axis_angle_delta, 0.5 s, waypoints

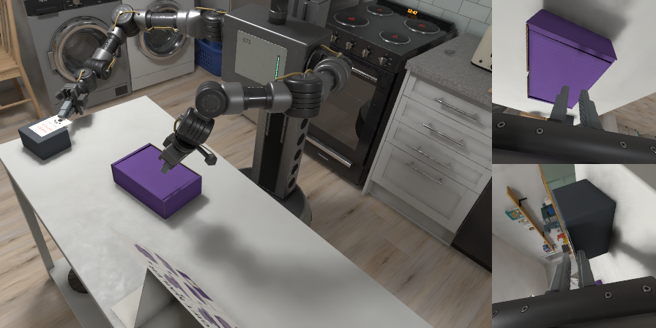R 669 -443 78, 85 51 -16, -18 -1 -98, 12. L 661 74 148, 7 -46 -88, 99 14 1, 18. Camera 1252 735 918, -63 -42 -65, -61 79 8

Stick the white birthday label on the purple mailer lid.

right position: 0.0 0.0 0.2; gripper: 0.0
left position: 0.0 0.0 0.1
